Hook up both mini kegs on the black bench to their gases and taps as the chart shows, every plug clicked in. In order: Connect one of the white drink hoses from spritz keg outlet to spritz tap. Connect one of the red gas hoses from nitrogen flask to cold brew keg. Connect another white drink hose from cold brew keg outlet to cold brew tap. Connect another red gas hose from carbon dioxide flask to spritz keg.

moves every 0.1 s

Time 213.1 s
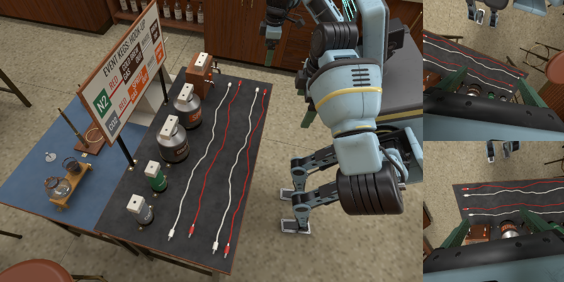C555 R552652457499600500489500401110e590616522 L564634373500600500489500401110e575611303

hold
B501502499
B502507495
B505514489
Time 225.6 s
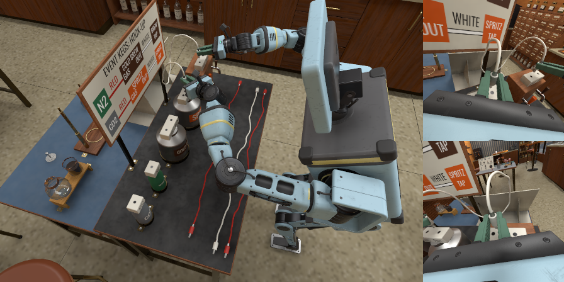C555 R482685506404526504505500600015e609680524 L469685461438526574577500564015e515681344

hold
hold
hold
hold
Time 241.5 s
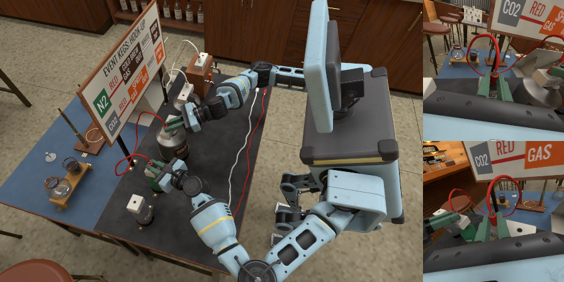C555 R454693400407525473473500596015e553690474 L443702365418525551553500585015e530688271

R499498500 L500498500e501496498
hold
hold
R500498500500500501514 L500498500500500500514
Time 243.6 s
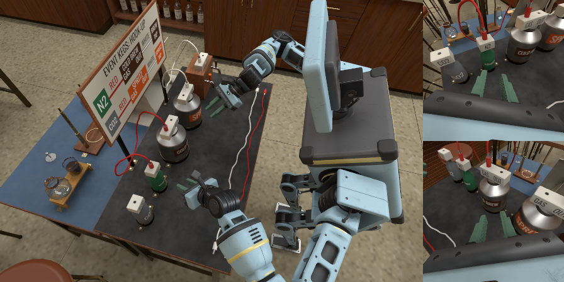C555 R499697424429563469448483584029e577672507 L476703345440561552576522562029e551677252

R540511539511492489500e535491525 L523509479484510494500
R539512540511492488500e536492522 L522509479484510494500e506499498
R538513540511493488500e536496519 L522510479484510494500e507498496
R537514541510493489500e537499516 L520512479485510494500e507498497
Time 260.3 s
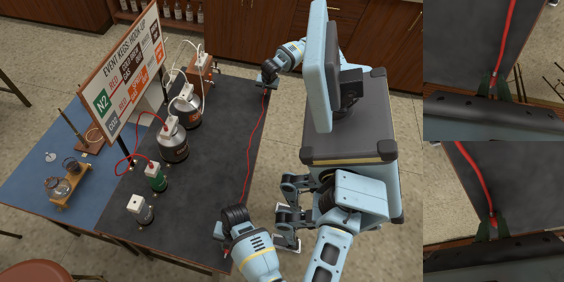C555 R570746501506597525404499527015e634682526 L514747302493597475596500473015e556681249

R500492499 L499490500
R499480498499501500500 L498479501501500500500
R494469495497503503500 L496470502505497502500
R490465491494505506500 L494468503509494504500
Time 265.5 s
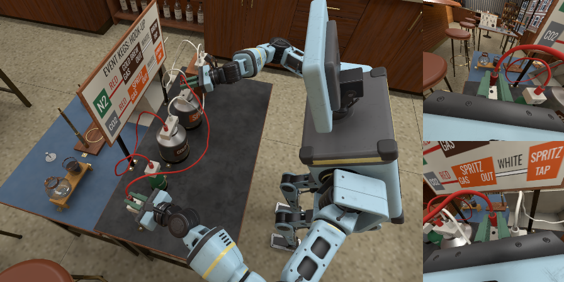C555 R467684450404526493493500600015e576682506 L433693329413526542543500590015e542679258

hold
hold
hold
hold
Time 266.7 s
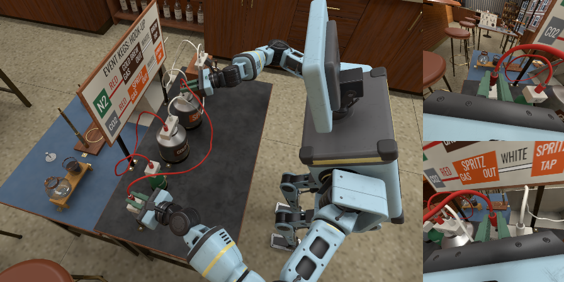C555 R467687447404526493493500600015e575684505 L433696331413526541543500590015e542681258

R500509500 L500509501
R500509500 L500509500500500499500
R500509500 L500508500
R500510500499500499500 L499510500
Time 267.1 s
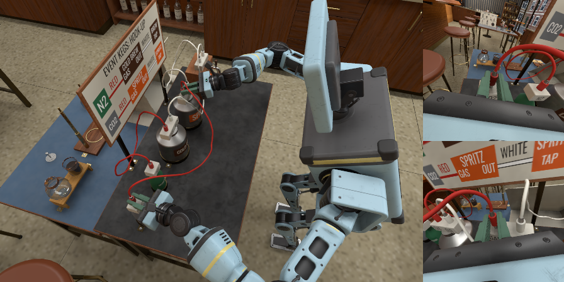C555 R467690447403525493493499600015e575687505 L433699331413526542543500590015e541682258

R499509500 L499509500
R499507500500500498500 L499508500499500498500
hold
hold
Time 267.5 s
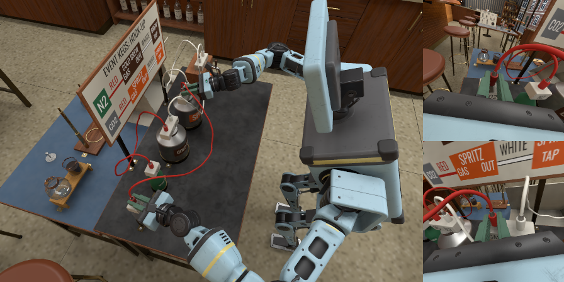C555 R467691447404526493493500600015e575688505 L433700331413526542543500590015e541683259

hold
R499509500500500498500 L499509500
R499513500500500497500 L499513500499500498500e500498500
R499516500 L499517500499500497500
R499519500 L499519500
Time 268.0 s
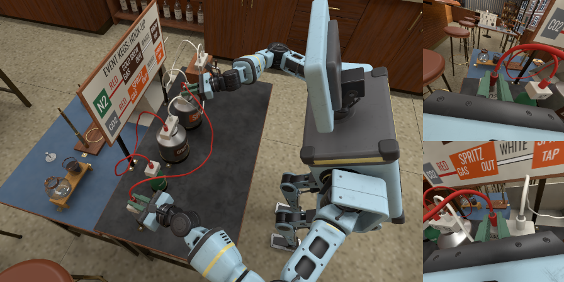C555 R467692447403525493493500600015e575688505 L433700331413525542543500590015e541682259

L499519500
R499515500
Re500497501
hold
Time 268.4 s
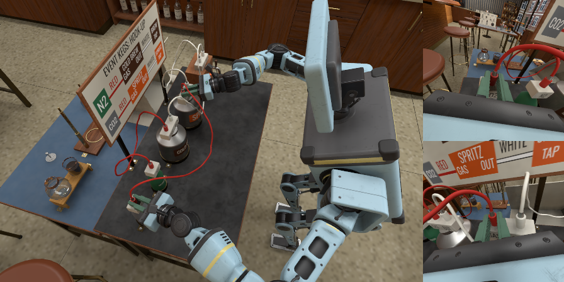C555 R467693447403524493493500600015e575689505 L433701331413525542543500590015e541683259

hold
hold
R499506500500500497500 L499506500499500497500
R500499500500500498500 L500500500500500499500
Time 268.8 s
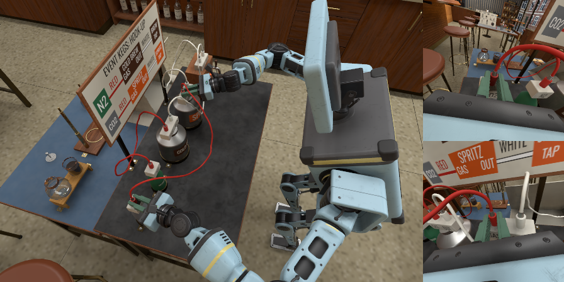C555 R467693447403525493493500600015e575688505 L433701331413526542543500590015e541683259

R500498500 L500498500
R500497500
hold
hold
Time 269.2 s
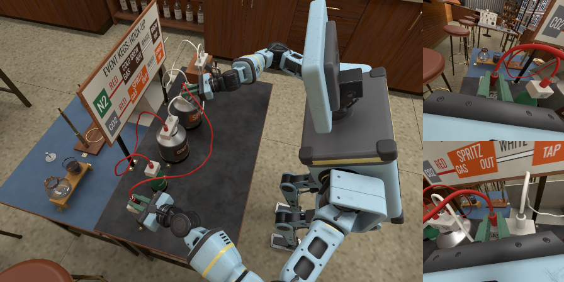C555 R467693447404527493493500600015e575687505 L433701331413526542543500590015e542683258

R500497500500500501514 L500498500500500500514
hold
hold
R500503500
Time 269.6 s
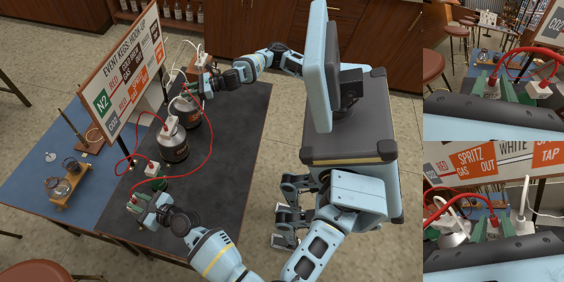C555 R467692447404526493493500600029e575687505 L433701331413526542543500590029e541682258

R504502500 L503501498
R510500501 L509499496
R517497501 L516497493
R522495502 L520495490
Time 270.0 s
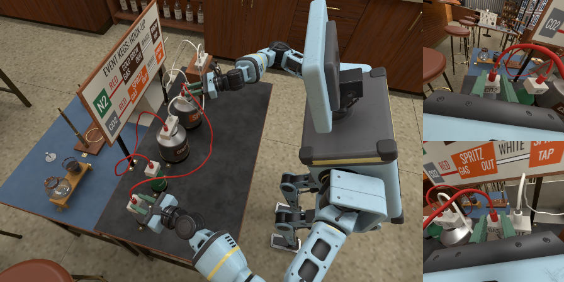C555 R472691447404526493493500600029e577688507 L438700329413526542543500590029e545682256

R529490503e517491514 L525490485
R539484506 L533483479
R546478508500500500537 L537478474500500500537
R547475509 L537475472
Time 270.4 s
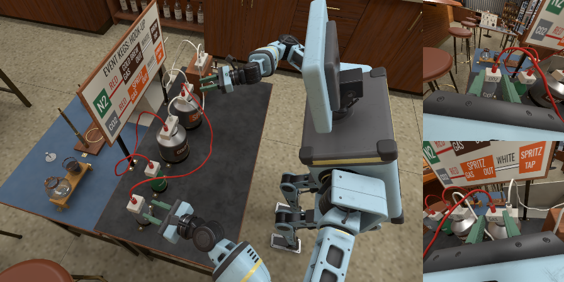C555 R487685450404525493493500600039e587684514 L450693320413526542543500590036e558680247

R544473510 L534474472500500500500
R542472511e532482515 L531472471
R537474510e530481512 L526474473
R528479508 L520478479e525501492
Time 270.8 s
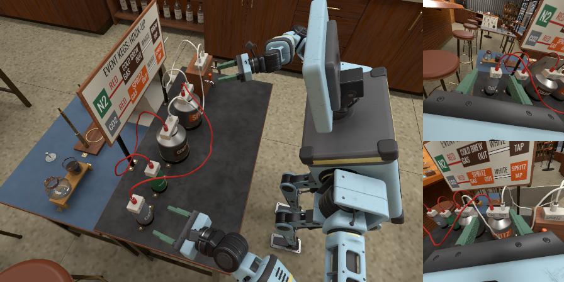C555 R507672455403525493493500600066e601677521 L465680307413526541543500590066e575679241

R517487505 L511487488
L503495495
R500499501
hold
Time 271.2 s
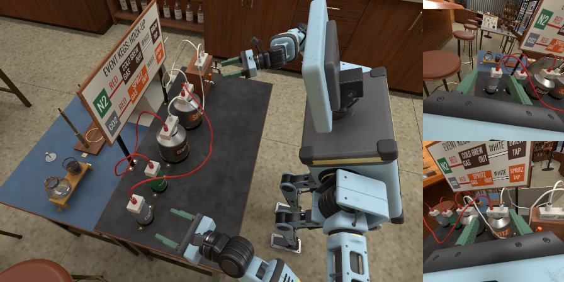C555 R510670456404526493493500600066e604675522 L467678305413526542543500590066e579679240

L500500500
hold
hold
hold
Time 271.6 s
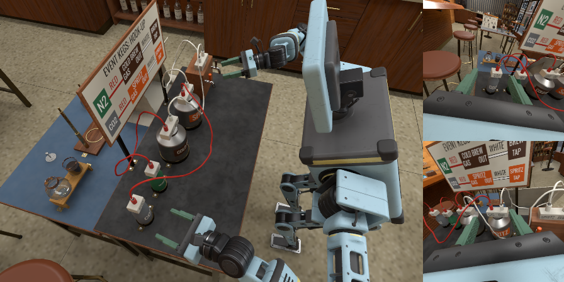C555 R510670456404526493493500600066e605675522 L467678305413526542543500590066e579679240

hold
hold
hold
hold
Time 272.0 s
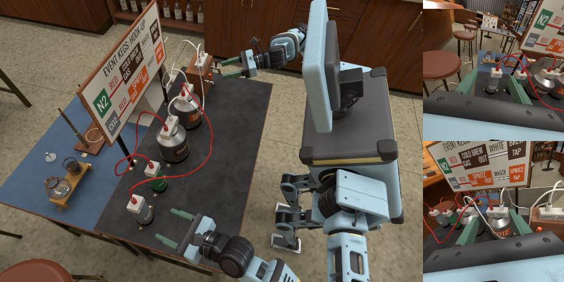C555 R510670456404526493493500600066e604675522 L467678305413526542543500590066e579679240

done
